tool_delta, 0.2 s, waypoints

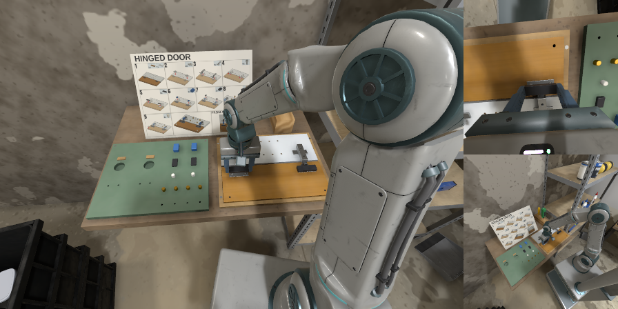R 23 546 398, 0 100 0, -100 0 -8, 63. Base. Camera 587, 0 77 64, 100 0 0

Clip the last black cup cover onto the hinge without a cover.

R500500509500500500490 B500500500
